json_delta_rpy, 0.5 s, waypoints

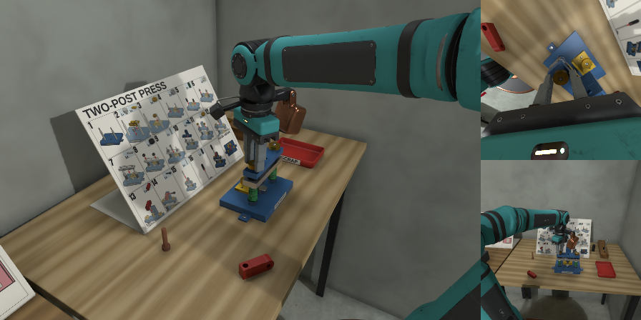R 371 -264 138, 0 0 -100, 70 -71 -1, 33. Camera 245 383 530, 20 -84 -51, -97 -24 1

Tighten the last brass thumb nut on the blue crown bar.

{"arm": {"position": {"x": -0.2, "y": 0.2, "z": 0.0}, "rotation": {"roll": -0.2, "pitch": -0.1, "yaw": 73.3}}}
